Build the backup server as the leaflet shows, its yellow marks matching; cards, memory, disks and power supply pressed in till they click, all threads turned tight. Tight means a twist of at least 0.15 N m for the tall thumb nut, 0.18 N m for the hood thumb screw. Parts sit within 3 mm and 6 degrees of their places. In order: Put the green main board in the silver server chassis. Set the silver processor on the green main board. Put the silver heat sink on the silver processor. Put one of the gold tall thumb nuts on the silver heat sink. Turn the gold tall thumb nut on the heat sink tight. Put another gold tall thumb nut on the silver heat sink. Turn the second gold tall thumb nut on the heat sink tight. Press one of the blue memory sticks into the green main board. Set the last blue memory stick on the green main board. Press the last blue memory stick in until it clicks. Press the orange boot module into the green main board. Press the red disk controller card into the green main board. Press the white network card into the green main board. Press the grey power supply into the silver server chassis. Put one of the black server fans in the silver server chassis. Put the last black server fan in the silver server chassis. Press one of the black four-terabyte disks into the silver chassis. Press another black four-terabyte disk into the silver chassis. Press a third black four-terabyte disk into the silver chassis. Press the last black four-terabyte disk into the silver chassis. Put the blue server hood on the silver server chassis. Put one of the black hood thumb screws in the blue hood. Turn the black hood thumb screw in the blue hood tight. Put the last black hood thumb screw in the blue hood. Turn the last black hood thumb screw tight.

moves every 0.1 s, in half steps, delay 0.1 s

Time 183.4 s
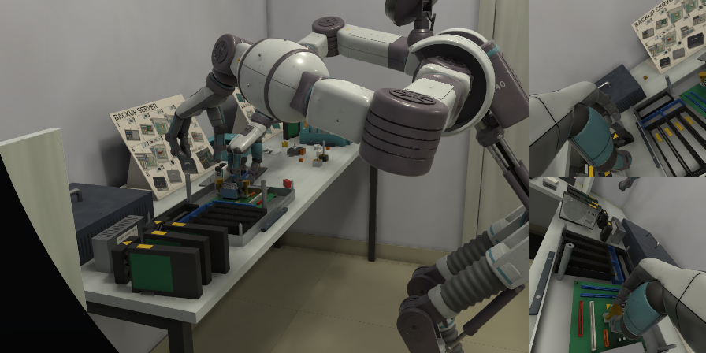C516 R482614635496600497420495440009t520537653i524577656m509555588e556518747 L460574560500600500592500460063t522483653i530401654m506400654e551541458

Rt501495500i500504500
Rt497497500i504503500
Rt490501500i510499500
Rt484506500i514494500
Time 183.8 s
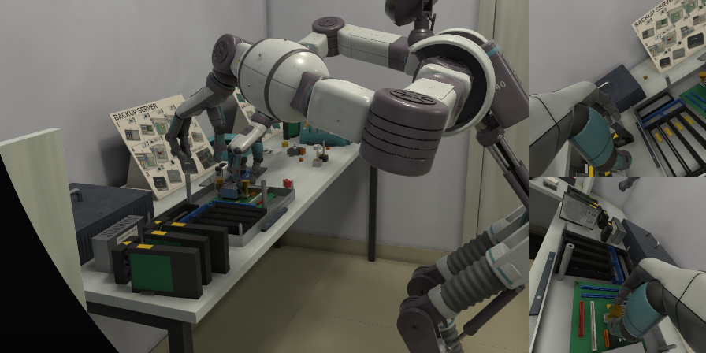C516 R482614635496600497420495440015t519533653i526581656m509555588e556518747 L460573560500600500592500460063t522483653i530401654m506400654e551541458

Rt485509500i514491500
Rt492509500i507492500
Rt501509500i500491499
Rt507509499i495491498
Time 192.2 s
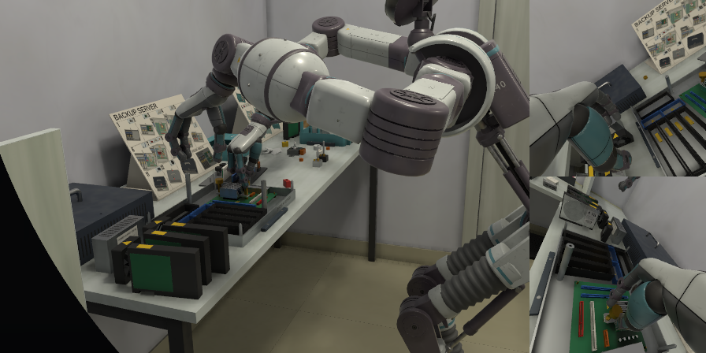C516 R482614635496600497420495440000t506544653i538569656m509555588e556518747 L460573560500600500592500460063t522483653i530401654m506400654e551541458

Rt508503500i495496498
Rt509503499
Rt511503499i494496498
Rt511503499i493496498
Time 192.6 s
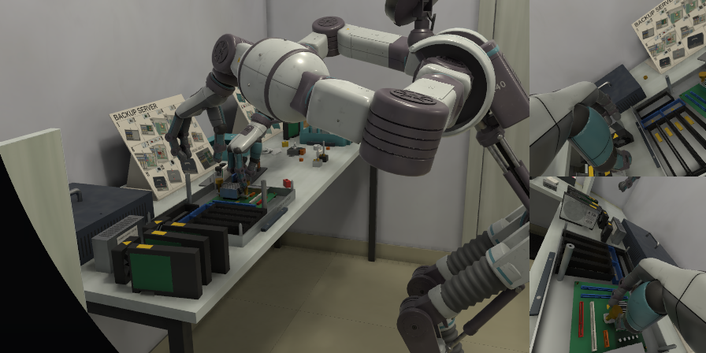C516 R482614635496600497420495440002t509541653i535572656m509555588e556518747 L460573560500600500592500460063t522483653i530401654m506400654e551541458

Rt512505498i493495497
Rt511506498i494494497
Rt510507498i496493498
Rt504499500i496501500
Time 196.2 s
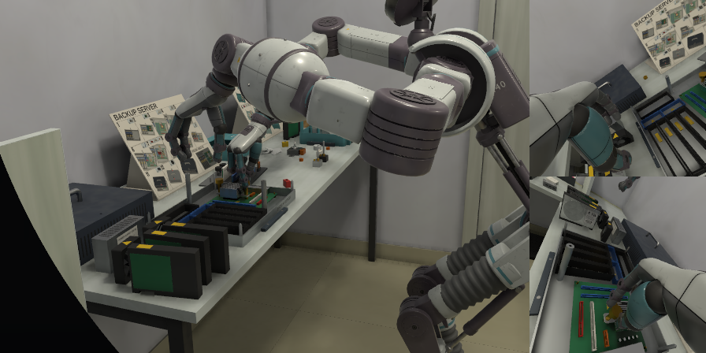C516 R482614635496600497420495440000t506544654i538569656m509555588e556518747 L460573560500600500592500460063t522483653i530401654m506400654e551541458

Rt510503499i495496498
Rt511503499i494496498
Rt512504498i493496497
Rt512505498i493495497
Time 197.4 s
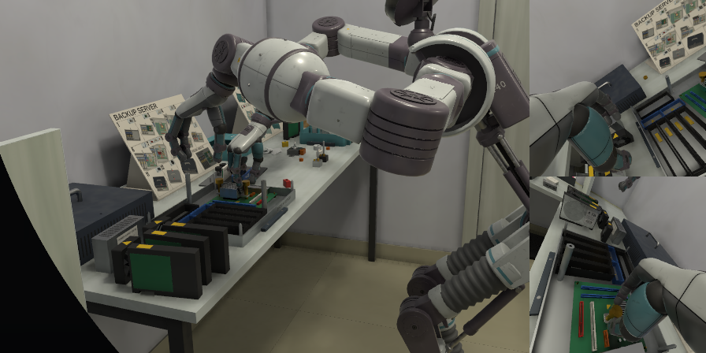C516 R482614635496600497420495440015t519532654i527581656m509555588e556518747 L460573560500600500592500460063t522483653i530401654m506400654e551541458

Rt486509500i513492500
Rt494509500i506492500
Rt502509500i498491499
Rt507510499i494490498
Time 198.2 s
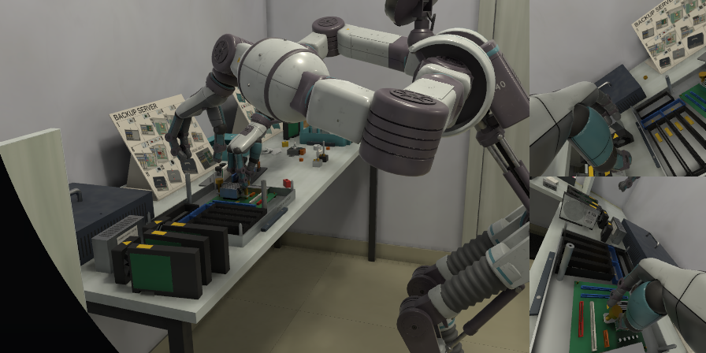C516 R482614635496600497420495440000t507543653i537570656m509555588e555518747 L460574560500600500592500460063t522483653i530401654m506400654e551541458

Rt510503499i494496498
Rt511503499i493496498
Rt512504498i493495497
Rt511506498i493494498
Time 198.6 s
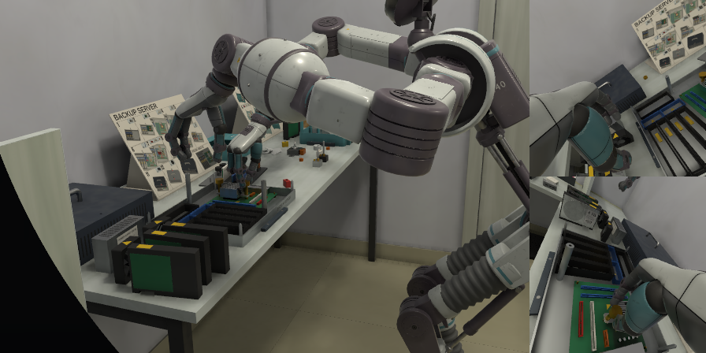C516 R482614635496600497420495440006t513539654i531575656m509555588e556518747 L460574560500600500592500460063t522483653i530401654m506400654e551541458

Rt510507498i495493498
Rt505499500i496501500
Rt503497500i499503500
Rt501495500i500505500
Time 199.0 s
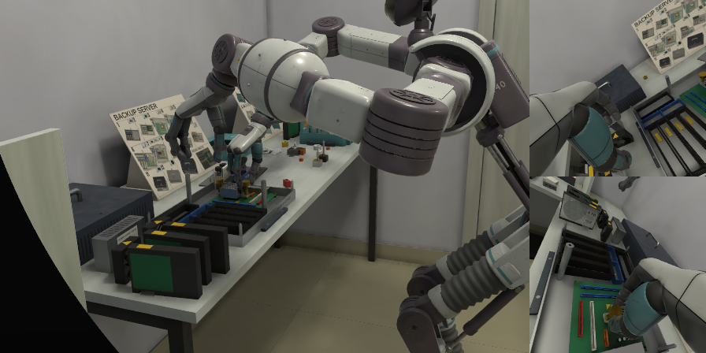C516 R482614635496600497420495440010t520536654i523578656m509555588e556518747 L460573560500600500592500460063t522483653i530401654m506400654e551541458

Rt498497500i503503500
Rt491500500i509500500
R500502500t485505500i514495500
Rt484509500i514492500
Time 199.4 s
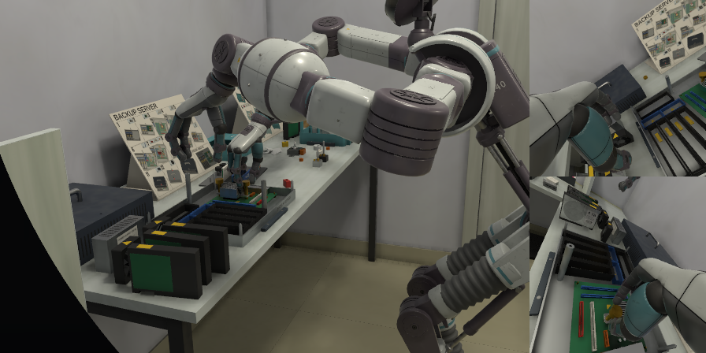C516 R482614635496600497420495440015t515533654i530580656m509555588e556518747 L460573560500600500592500460063t522483653i530401654m506400654e551541458

Rt491509499i509491499
Rt499509499i501491499
Rt506509499i496491498
Rt508508500i494491498
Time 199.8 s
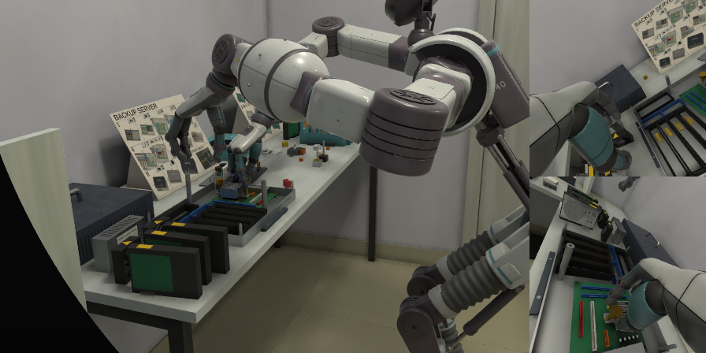C516 R482614635496600497420495440000t504543653i540570656m509555588e555518747 L460573560500600500592500460063t522483653i530401654m506400654e551541458

Rt508504500i496495498
Ri496496499
Rt509503499i495496498
Rt510503499i494497498
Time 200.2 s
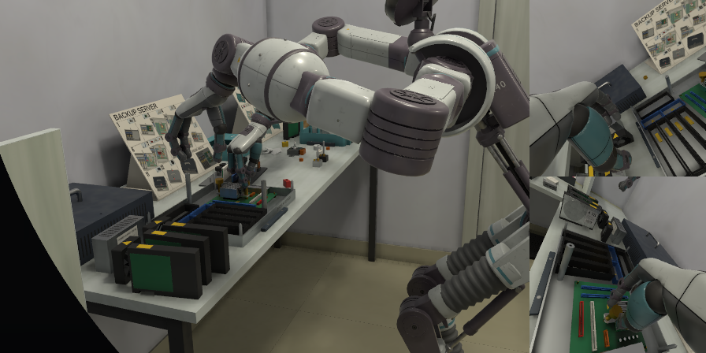C516 R482614635496600497420495440000t507543653i537570656m509555588e555518747 L460573560500600500592500460063t522483653i530401654m506400654e551541458

Rt511503499i493496498
Rt512504499i493496498
Rt512505498i494494497
Rt511507498i495493497
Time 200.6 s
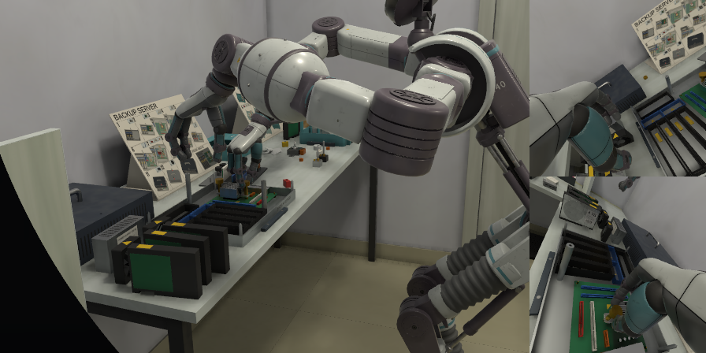C516 R482614635496600497420495440007t514538654i529575656m509555588e555518747 L460573560500600500592500460063t522483653i530401654m506400654e551541458

hold
Rt503498500i497502500
Rt502495500i499505500
Rt500495500i500504500
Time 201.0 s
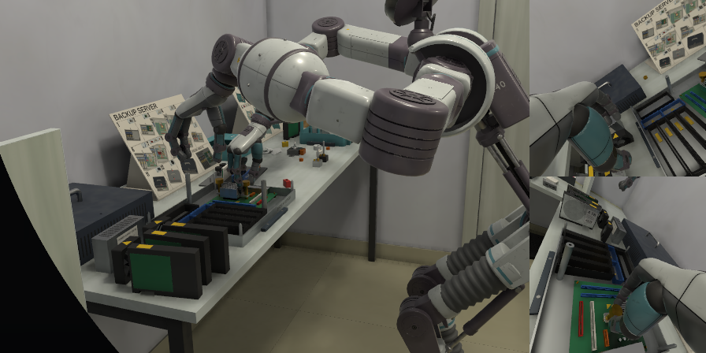C516 R482614635496600497420495440011t520535653i524578656m509555588e555518747 L460573560500600500592500460063t522483653i530401654m506400654e551541458

Rt494498500i506502500
Rt487503500i512497500
Rt484508500i515493500
Rt488510500i511491500
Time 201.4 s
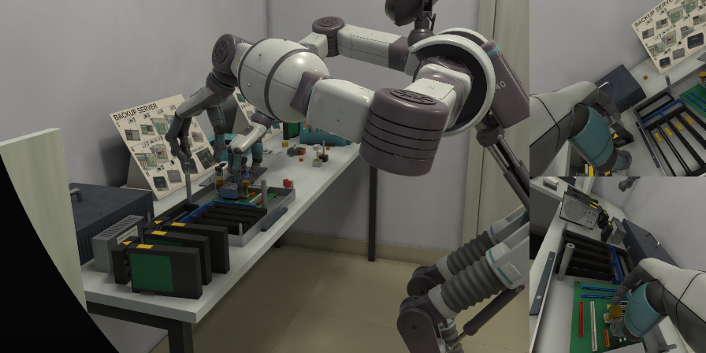C516 R482614635496600497420495440013t511534654i533579656m509555588e555518747 L460573560500600500592500460063t522483653i530401654m506400654e551541458

Rt496509499i504492499
Rt504509499i498491498
Rt508509499i495491498
Rt508505500i496494499
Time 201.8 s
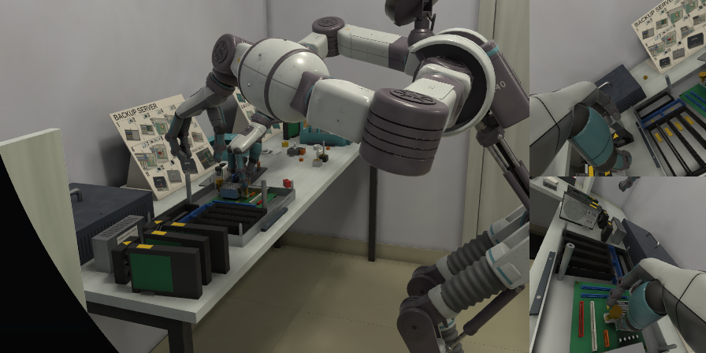C516 R482614635496600497420495440000t505544653i539569655m509555588e555518747 L460573560500600500592500460063t522483653i530401654m506400654e551541458

Ri496495499
Rt508503500i495496498
Rt509503500i494496498
Rt511503499i494497498
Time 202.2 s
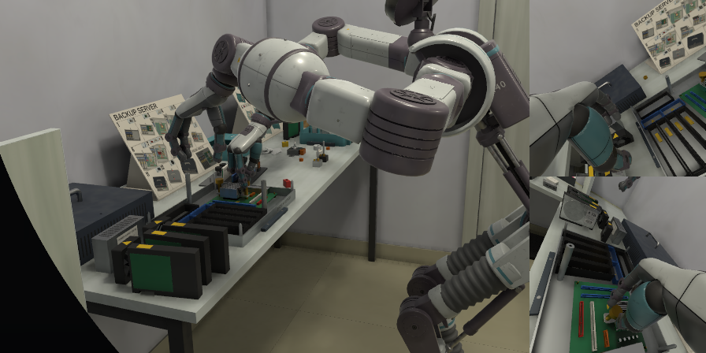C516 R482614635496600497420495440000t508543653i536571656m509555588e556518747 L460573560500600500592500460063t522483653i530401654m506400654e551541458

Rt512504499i494496498
Rt512505498i493495498
Rt511506498i493494498
Rt510507498
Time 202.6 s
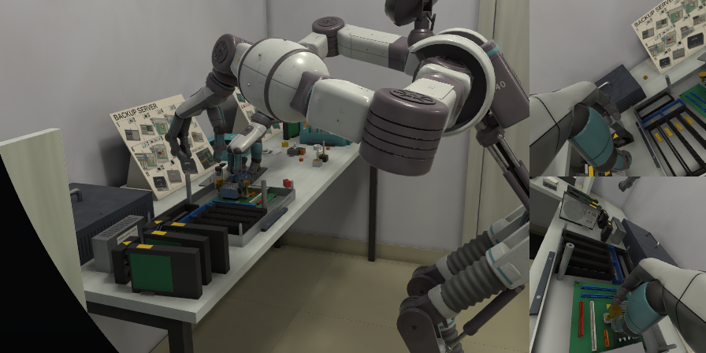C516 R482614635496600497420495440007t515538654i528576656m509555588e556518747 L460573560500600500592500460063t522483653i530401654m506400654e551541458

Rt505499500i497501500
Rt503496500i499504500
Rt502495500i500505500
Rt497497499i504503499
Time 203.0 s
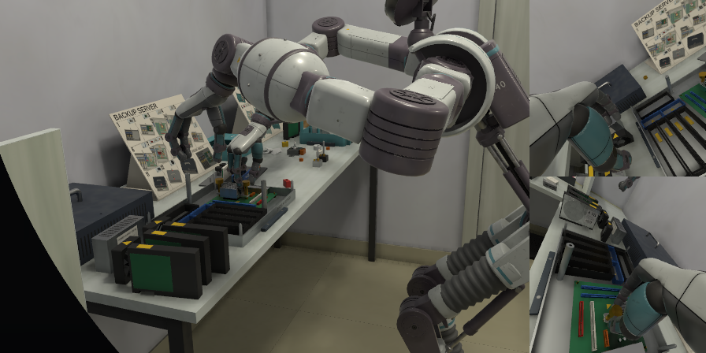C516 R482614635496600497420495440012t521534654i523579656m509555588e556518747 L460573560500600500592500460063t522483653i530401654m506400654e551541458

Rt490501500i510499500
Rt484506500i514494500
Rt485509500i514491500
Rt492509499i507491499
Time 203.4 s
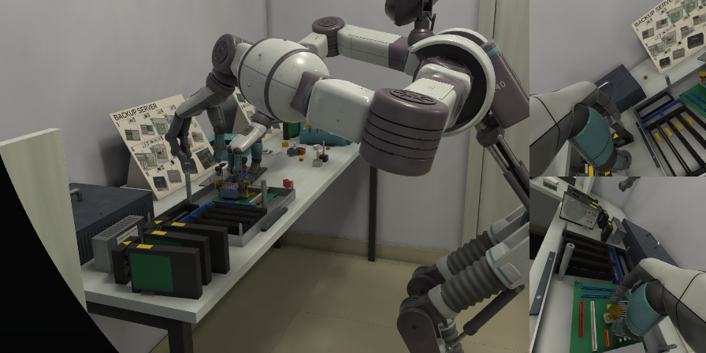C516 R482614635496600497420495440011t508535654i536577656m509555588e555518747 L460573560500600500592500460063t522483653i530401654m506400654e551541458

Rt501509500i500492499
Rt507509499i495491498
Rt508509500i495492498
Rt508504500i496495499
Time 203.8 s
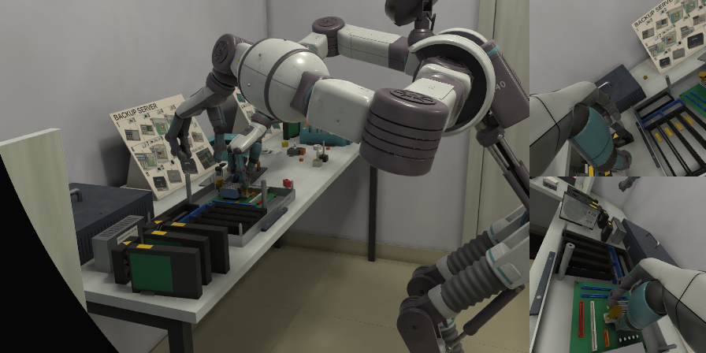C516 R482614635496600497420495440000t506544653i539569656m509555588e555518747 L460573560500600500592500460063t522483653i530401654m506400654e551541458

Ri496496499
Rt509503499i495496498
Rt510503499i494496498
Rt511503499i493496498
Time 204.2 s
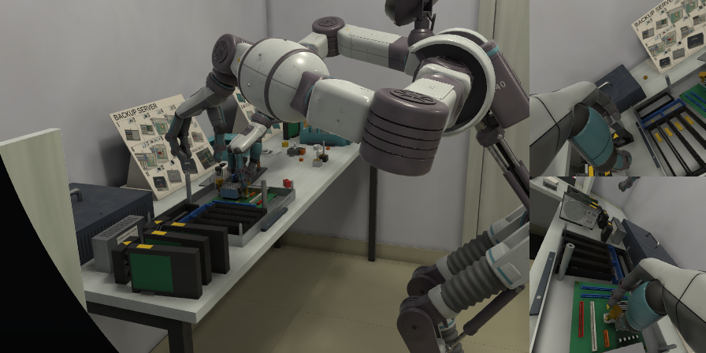C516 R482614635496600497420495440001t509542653i535571656m509555588e556518747 L460573560500600500592500460063t522483653i530401654m506400654e551541458

Rt512504499i493496498
Rt511506498i493495497
Rt511507498i495493497
hold
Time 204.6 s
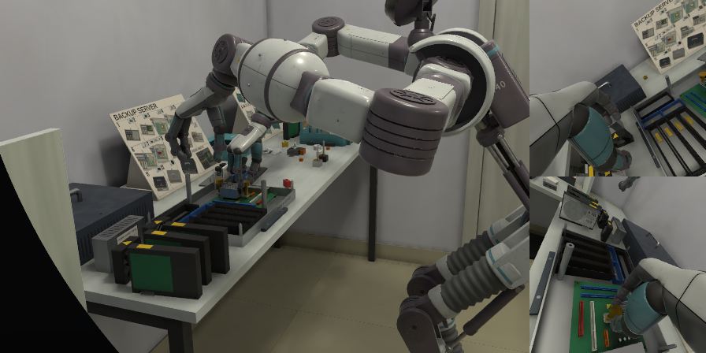C516 R482614635496600497420495440008t517537654i526576656m509555588e555518747 L460573560500600500592500460063t522483653i530401654m506400654e551541458

Rt503497500i498502500
Rt501495500i499505500
Rt499496500i501504500
Rt493499500i507501500
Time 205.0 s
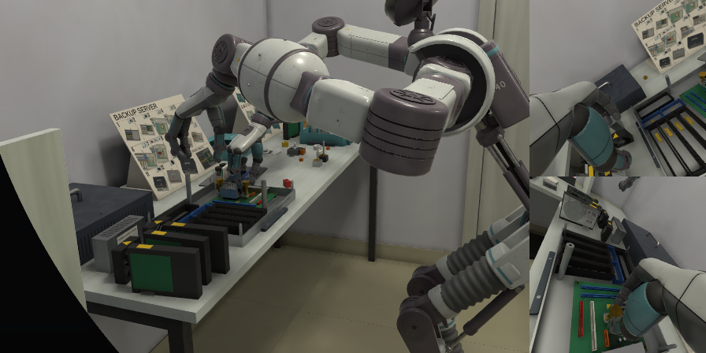C516 R482614635496600497420495440014t520533654i523580656m509555588e555518747 L460573560500600500592500460063t522483653i530401654m506400654e551541458

Rt487504500i514496500
Rt484508500i515492500
Rt489509500i510492500
Rt497509499i502492499
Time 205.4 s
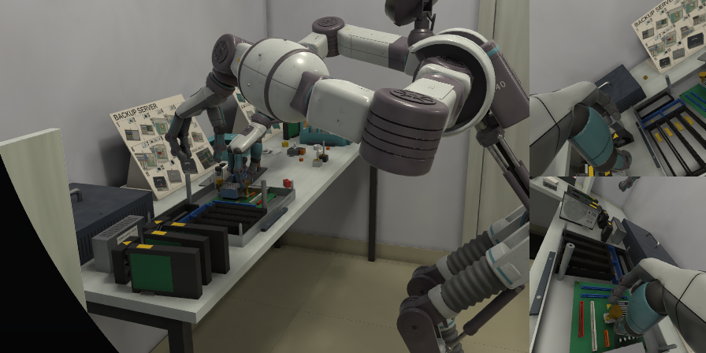C516 R482614635496600497420495440008t505537654i539575656m509555588e555518747 L460573560500600500592500460063t522483653i530401654m506400654e551541458

Rt505510499i497491498
Rt508509499i495491498
Rt508504500i496494499
Ri496495499
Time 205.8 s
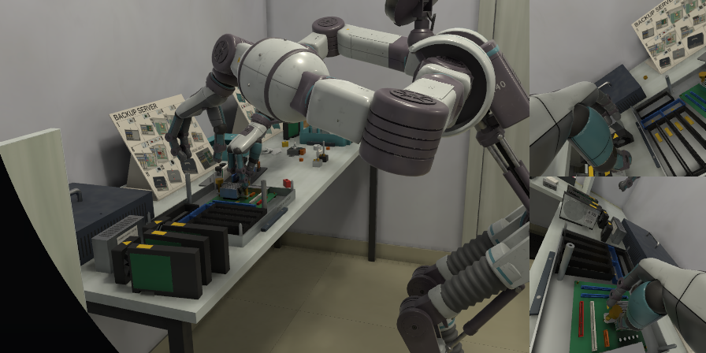C516 R482614635496600497420495440000t506545653i538569656m509555588e555518747 L460573560500600500592500460063t522483653i530401654m506400654e551541458

Rt508503500i495496498
Rt509503499i494497498
Rt511503499i493497498
Rt512504499i493496498
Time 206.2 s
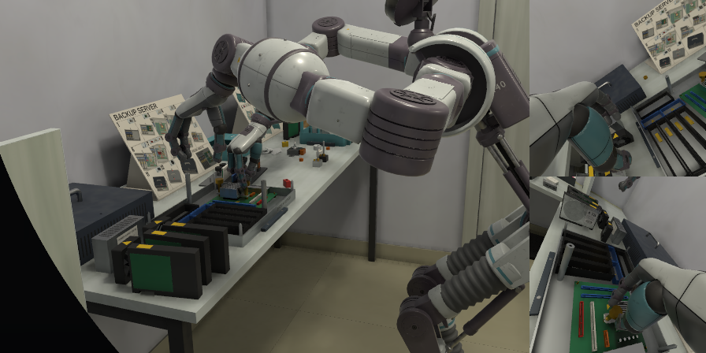C516 R482614635496600497420495440002t509541653i534572656m509555588e555518747 L460573560500600500592500460063t522483653i530401654m506400654e551541458

Rt512505498i493495497
Rt511506498i494493497
Rt509507498
Rt504499500i498501500
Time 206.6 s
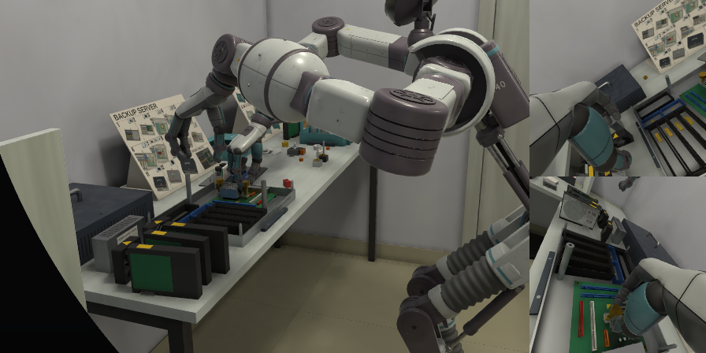C516 R482614635496600497420495440009t518537653i525576656m509555588e555518747 L460574560500600500592500460063t522483653i530401654m506400654e551541458

Rt503496500i500504500
Rt501496500i500505500
Rt496497500i505502500
Rt488502500i511498500
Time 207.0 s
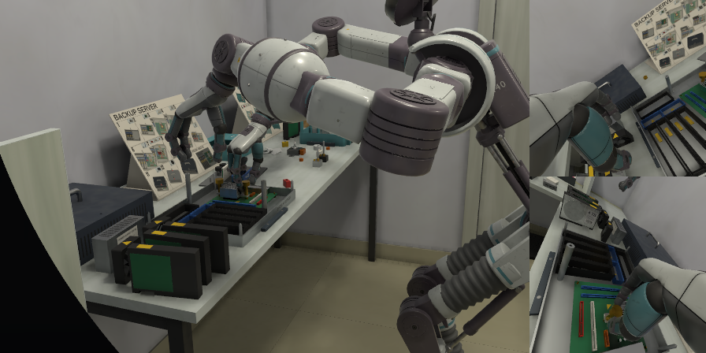C516 R482614635496600497420495440014t521533654i524580656m509555588e555518747 L460573560500600500592500460063t522483653i530401654m506400654e551541458

Rt484507500i515493500
Rt486509500i513492500
Rt494509500i506492500
Rt502509499i498491499
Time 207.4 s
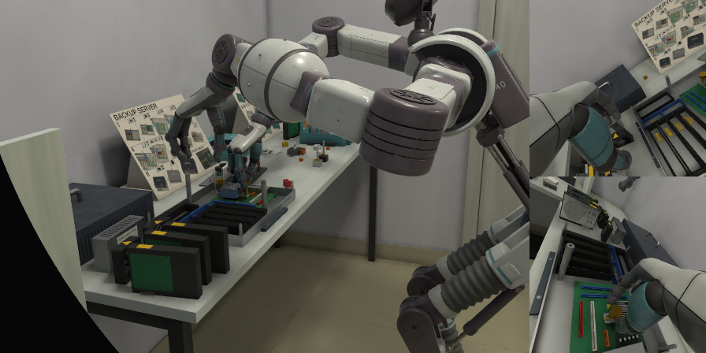C516 R482614635496600497420495440005t504539654i541574656m509555588e555518747 L460573560500600500592500460063t522483653i530401654m506400654e551541458

Rt507510499i494490498
Rt509506500i495493498
Rt508504500i496495498
Rt508503500i496496498
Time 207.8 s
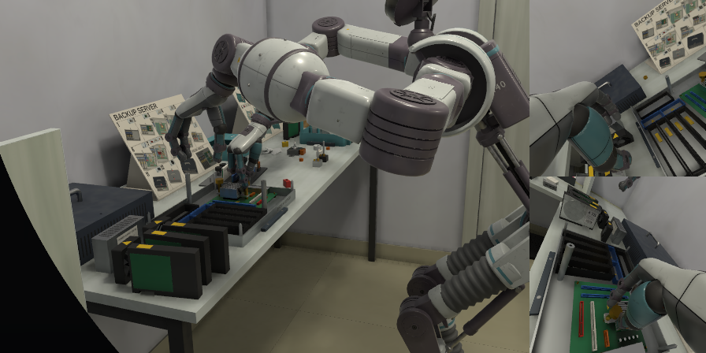C516 R482614635496600497420495440000t506544654i538569656m509555588e555518747 L460573560500600500592500460063t522483653i530401654m506400654e551541458

Rt509503499i495496498
Rt510503499i494496498
Rt511503499i493496498
Rt512504498i493495497
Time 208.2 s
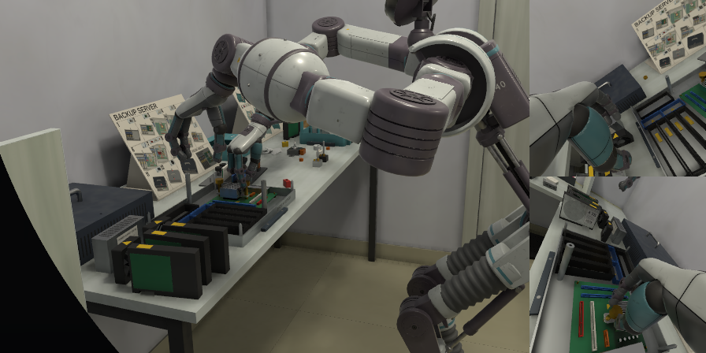C516 R482614635496600497420495440004t510540654i533573656m509555588e555518747 L460573560500600500592500460063t522483653i530401654m506400654e551541458

Rt512506498i494494497
Ri495493498
Rt506499500i497501500
Rt504497500i498503500
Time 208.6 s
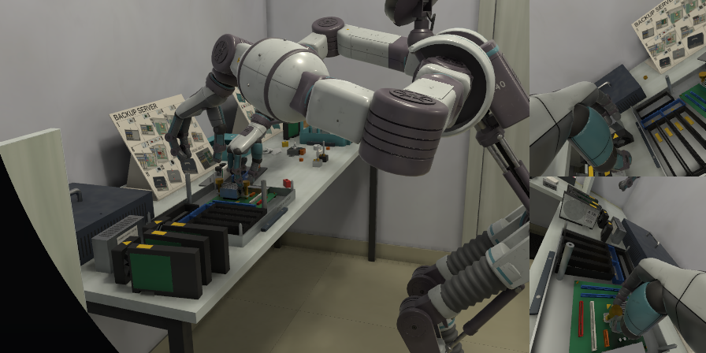C516 R482615635496600497420495440009t518537653i524577656m509555588e555518747 L460574560500600500592500460063t522483653i530401654m506400654e551541458

Rt503495500i500505500
Rt499497500i503503500
Rt491500500i508500500
Rt485505500i513495500
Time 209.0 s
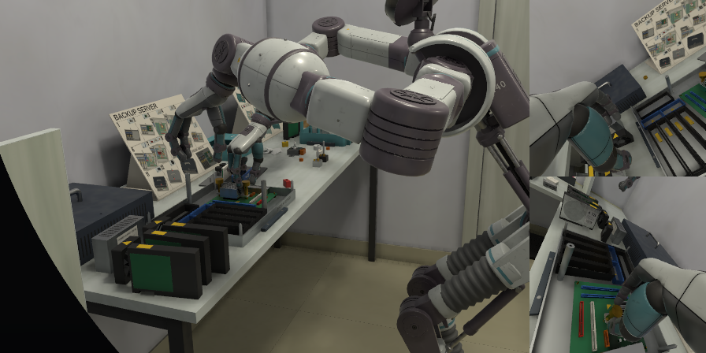C516 R482614634496600497420495440015t520532654i526581656m509555588e555518747 L460573560500600500592500460063t522483653i530401654m506400654e551541458

Rt484509500i514492500
Rt491509500i509491500
Rt499509500i502491499
Rt506509499i496491498
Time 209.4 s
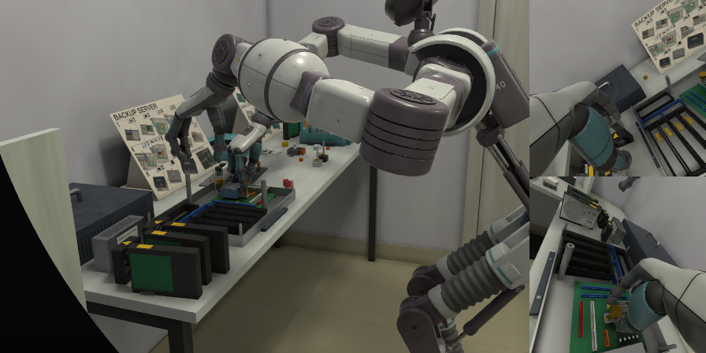C516 R482614635496600497420495440003t503541654i541572656m509555588e555518747 L460573560500600500592500460063t522483653i530401654m506400654e551541458

Rt508509499i494491498
Rt508504500i496495499
Ri496496498
Rt509503500i495496498
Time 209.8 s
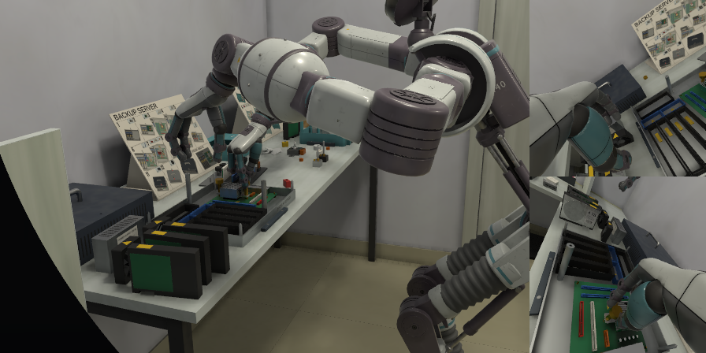C516 R482614635496600497420495440000t506544654i538569656m509555588e555518747 L460573560500600500592500460063t522483653i530401654m506400654e551541458

Rt510503499i494497498
Rt511503499i493497498
Rt513503498i493496497
Rt513505498i493495497
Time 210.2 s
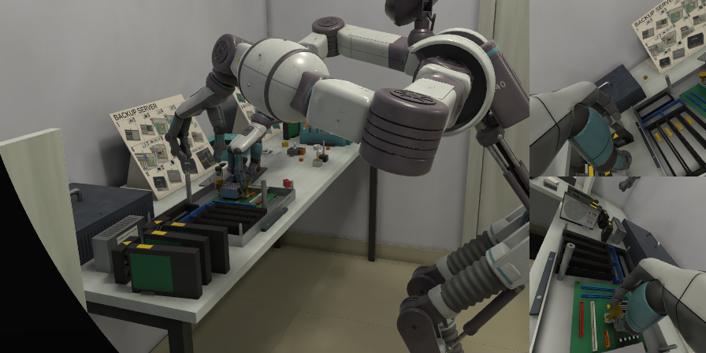C516 R482614634496600497420495440004t510540653i531574656m509555588e555518747 L460573560500600500592500460063t522483653i530401654m506400654e551541458

Rt513506498i494494498
hold
Rt508505499i499494499
Rt505499500i500500499
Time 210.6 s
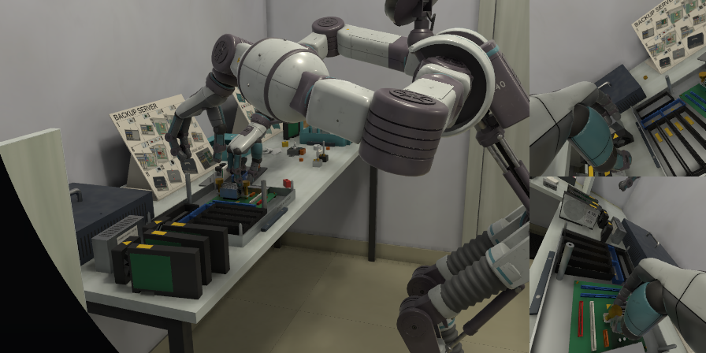C516 R481614635496600497420495440008t517537653i524576656m509555588e555518747 L460574560500600500592500460063t522483653i530401654m506400654e551541458

Rt505495501i500505500
Rt504495500
hold
hold
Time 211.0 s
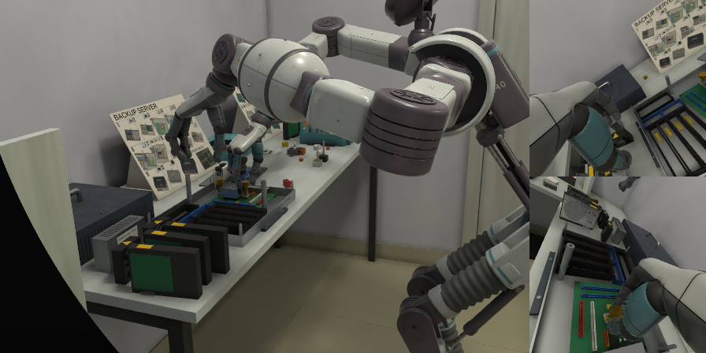C516 R482614635496600497420495440015t521533653i524581656m509555588e556518747 L460573560500600500592500460063t522483653i530401654m506400654e551541458

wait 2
Rt500501500i499501499m500500502
Ri499503499m500500503
Ri499502499
Rt500503500i501494500m500500504
R499502502t500505500i501494500
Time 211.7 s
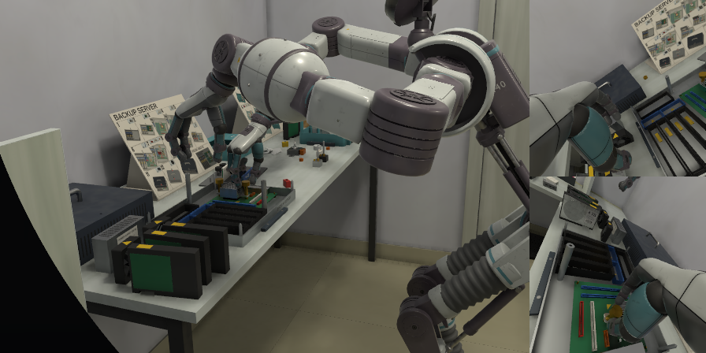C516 R482614635496600497420495440016t522532653i523583655m509555590e555518747 L460573560500600500592500460063t522483653i530401654m506400654e551541458

Ri501494500
Rt500501500
R502500501500506500500t500506499i501491498m500500499
R502502501500518500500t501516495i503482494m500499496
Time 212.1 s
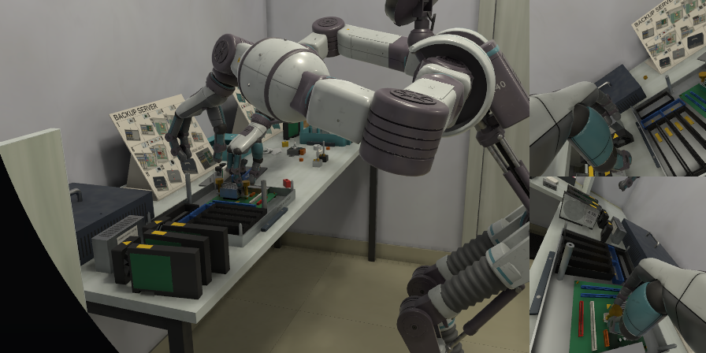C516 R482614635496600497420495440011t522535653i524578655m509555593e556518747 L460573560500600500592500460063t522483653i530401654m506400654e551541458

R500502500501528498500t502525492i504474490e494516499
R500500500500534500500t503523492m500500496
R500500500500534500500t504524492i504474490m500500496
R500500500500534500500m500500496e488516490
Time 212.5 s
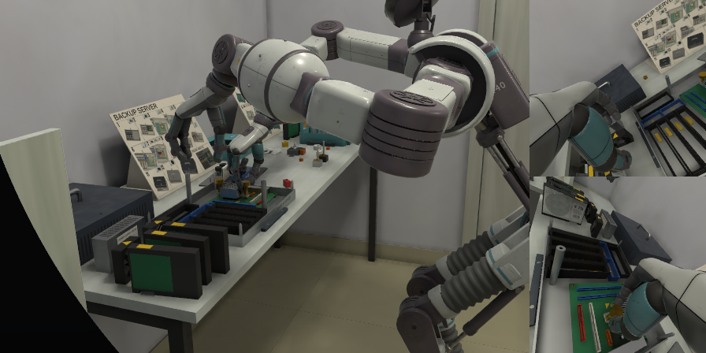C516 R482615635496600498411496455007t519537653i524576655m509554589e554522747 L460574560500600500592500460063t522483653i530401654m506400654e551542458

R500500500502534501500t507524493m500500496
R500500500502534501500
R502500501500534500500m500500496e482502479
R502500501500534500500
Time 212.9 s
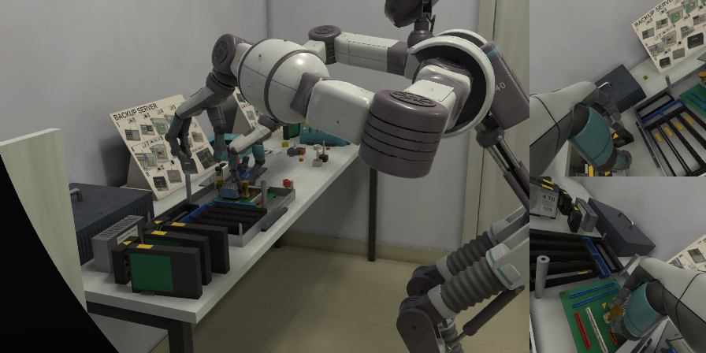C516 R482614634496600499403495477007t517537652i524575655m509554584e552526745 L460573560500600500592500460063t522483653i530401654m506400654e551542458

R502500501502536501500t510525492m500500496
R502500501503536499500
R502500501503534499500
R502500501503534499500t512525492i504476491m500501498e475502468
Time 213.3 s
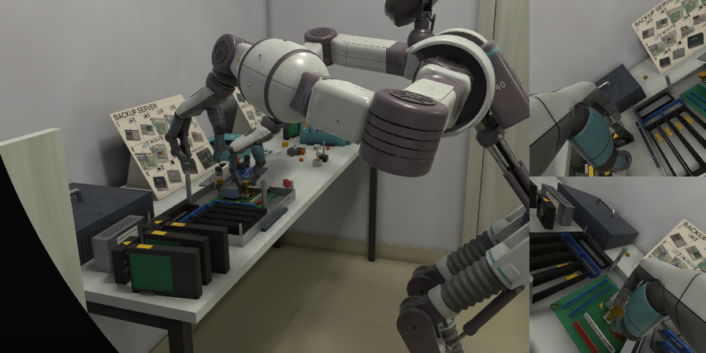C516 R482614634495600500400495502007t516537652i524575655m509555580e547527740 L460574560500600500592500460063t522483653i530401654m506400654e551541458

R502500501502534501500
R503498499502534501500e477500469
R503498499501530498500
R503500499501518498500t514524492
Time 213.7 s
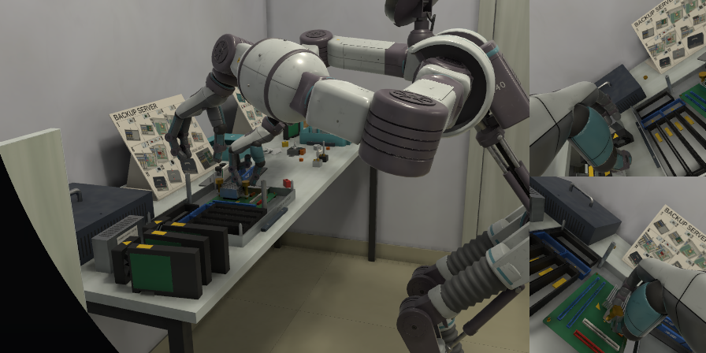C516 R482614635495600501403495525007t516538652i527575655m509555578e543528734 L460573560500600500592500460063t522483653i530401654m506400654e551541458

hold
hold
R502500501500500500500t516524492i501476490
hold
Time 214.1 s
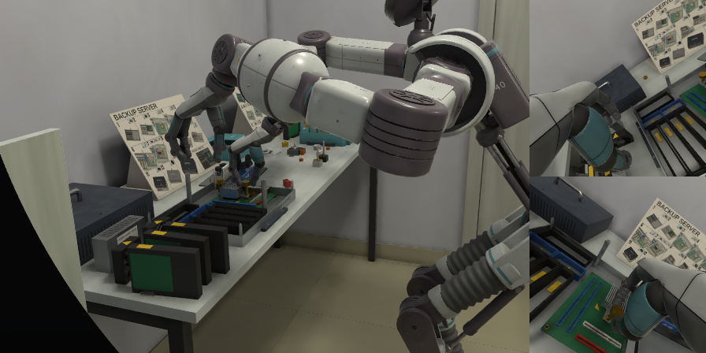C516 R482614635495600502406495533007t516538652i527575655m509556578e542528732 L460574560500600500592500460063t522483653i530401654m506400654e551541458

hold
hold
Rt514524493i501476491
Rt508511498i500489497
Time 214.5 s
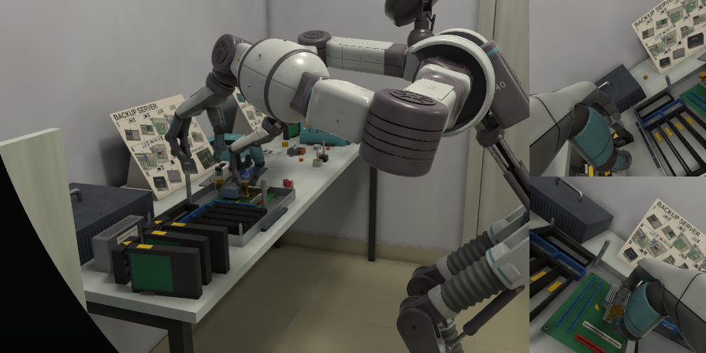C516 R482614635495600501406495532007t517538652i527575655m509556578e542528732 L460574560500600500592500460063t522483653i530401654m506400654e551541458

Rt500500499i501500500
R502500501t500500499i501500500
Rt500499500i501500500
Ri500500499
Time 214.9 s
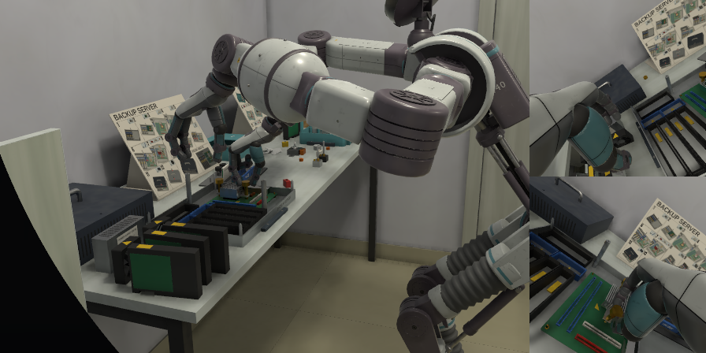C516 R482614635495600501406495533010t516536652i526577655m509556578e542528732 L460574560500600500592500460063t522483653i530401654m506400654e551541458

Rt500499500i500501499
Rt501495500i500505499m500500502
Rt503494501i498508500m500499507
Rt504496501i497507500
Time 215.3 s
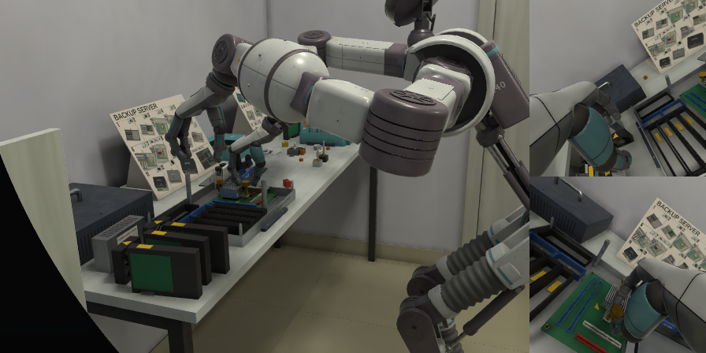C516 R482614635496600502406495533014t517533652i526580654m509555579e542528732 L460573560500600500592500460063t522483653i530401654m506400654e551541458

Rm500500507
R500492500t502500500i498501500m499500507
R501482498m499500507
R501470498t501500500m500500503
